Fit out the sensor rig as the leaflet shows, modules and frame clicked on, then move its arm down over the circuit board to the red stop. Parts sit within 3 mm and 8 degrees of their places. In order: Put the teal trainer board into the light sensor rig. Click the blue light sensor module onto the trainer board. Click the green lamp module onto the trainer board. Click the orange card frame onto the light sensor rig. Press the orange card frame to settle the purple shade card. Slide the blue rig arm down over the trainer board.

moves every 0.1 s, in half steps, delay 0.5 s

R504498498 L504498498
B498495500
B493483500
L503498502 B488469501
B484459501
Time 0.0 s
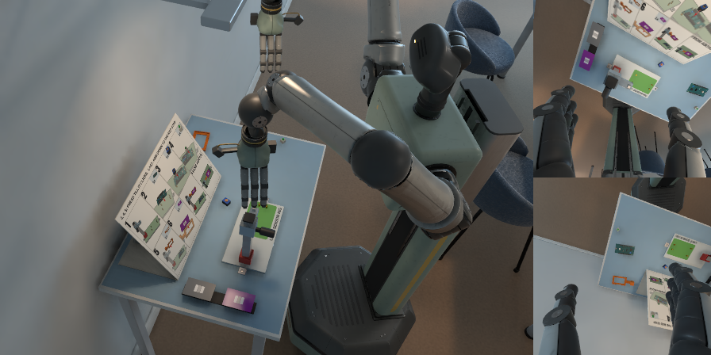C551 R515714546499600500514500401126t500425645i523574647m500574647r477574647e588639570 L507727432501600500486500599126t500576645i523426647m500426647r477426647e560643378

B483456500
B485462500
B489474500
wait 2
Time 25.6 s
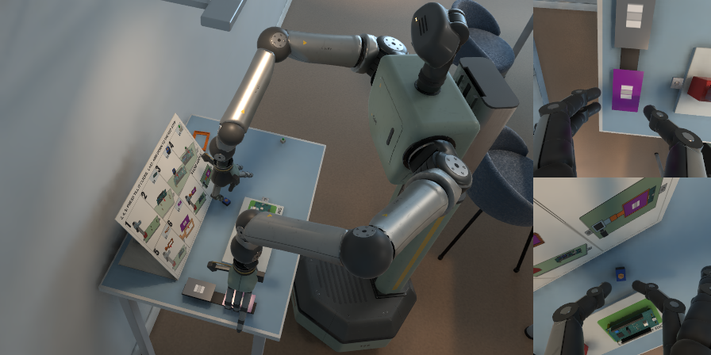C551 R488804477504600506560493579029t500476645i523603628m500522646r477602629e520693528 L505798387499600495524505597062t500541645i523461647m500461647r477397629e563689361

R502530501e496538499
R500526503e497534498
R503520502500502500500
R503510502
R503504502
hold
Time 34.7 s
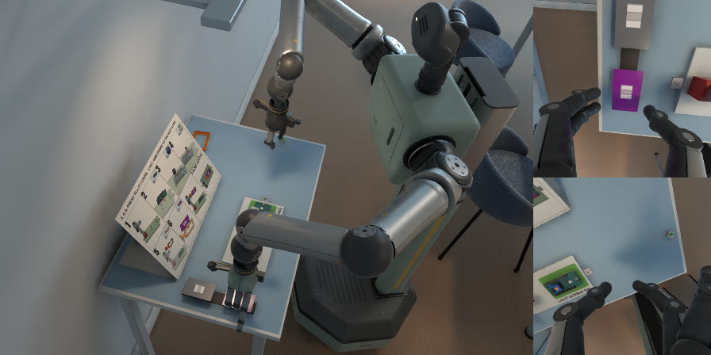C551 R528773517504600505557494582030t500476645i523603629m500523647r477602630e536673581 L505797387499600495524505597062t500541645i523461647m500461647r477397629e563689361

R518582570502512501500
R515576551502508501500
R511558528e509542512
R508542513500502500500e500530503
R503522502e495514496
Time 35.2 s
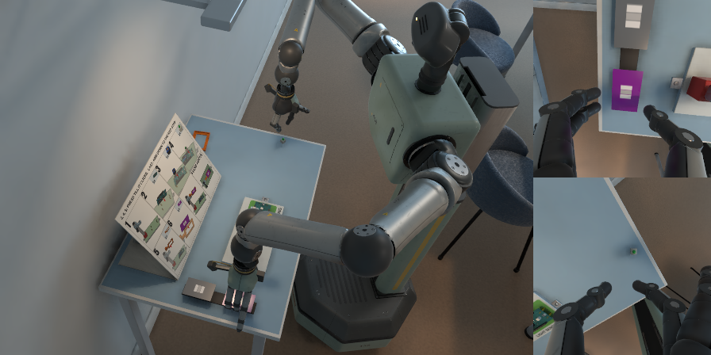C551 R536792548505600504571493570030t500476645i523603629m500523647r477602630e552689606 L505797387499600495524505597062t500541645i523461647m500461647r477397629e563689361

Re497504498
R502498501502500501500
hold
hold
hold
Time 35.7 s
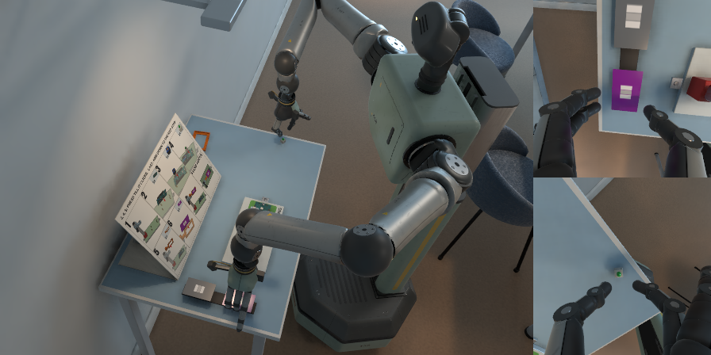C551 R537804554506600504573493568030t500476645i523603629m500523647r477602630e555698611 L505797387499600495524505597062t500541645i523461647m500461647r477397629e563689361

hold
hold
R502498497
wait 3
R500514497t500502499m500498499e492512497
R498528496t500505498i500497503m500493498r500499501e488524493
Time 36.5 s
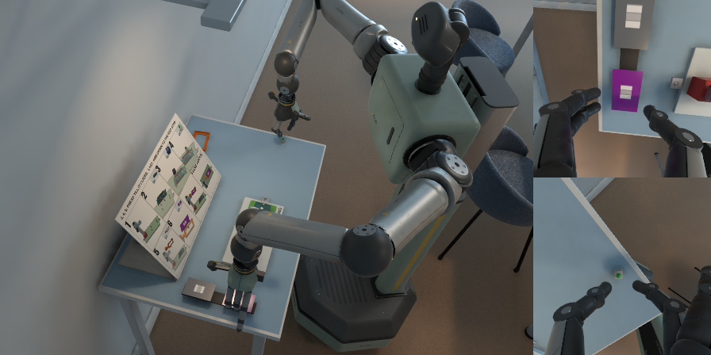C551 R537804553505600505573493568030t500476645i523603629m500523647r477602630e555698611 L505797387499600495524505597062t500541645i523461647m500461647r477397629e563689361

R500532497498500499500t500502500i500500501m500499500r500500499e489524492
R500530497t500504499i500498502m500495499r500499501e489516492
R501526498t500498501i500501499m500503501r500501499e492520494
R503522500r500503497e494520495
R503512500m500503501r500502498
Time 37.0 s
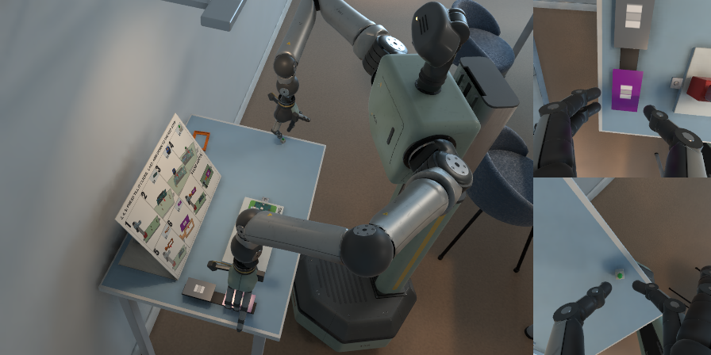C551 R537807553506600505573493568026t500477644i523602629m500521646r477602630e554701610 L505797387499600495524505597062t500541645i523461647m500461647r477397629e563689361

Rr500503498
Rr500503497
Rr500502498
hold
hold
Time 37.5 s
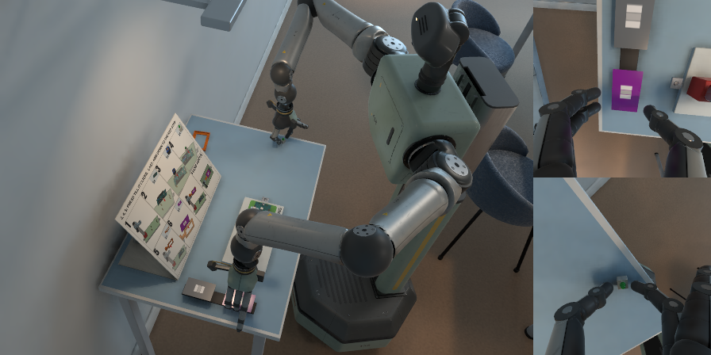C551 R536814553506600504573493568026t500477645i523601630m500521646r477600631e552705609 L505797387499600495524505597062t500541645i523461647m500461647r477397629e563689361

R502502504t500503500m500497500
R502504504t500505500m500496500
R503502502m500495500
Rt500505500m500495500
Rt500505500m500495500
Rt500505500m500495500
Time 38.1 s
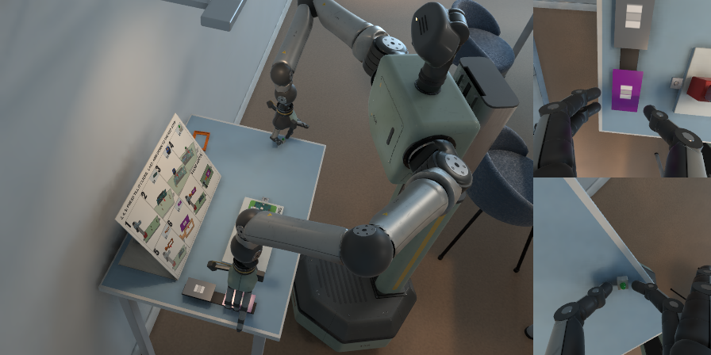C551 R537814553506600504573493568025t500478645i523601630m500520646r477603629e553705610 L505797387499600495524505597062t500541645i523461647m500461647r477397629e563689361

Rt500502500m500495500
R501496498t500508496i500499500m500487494r500497502
R499480492t500518491i500497502m500473485r500494505
R496464482500496500500t500525486i500494505m500464477r500494505
R489456457500492500500t500524487i500495504r500494505
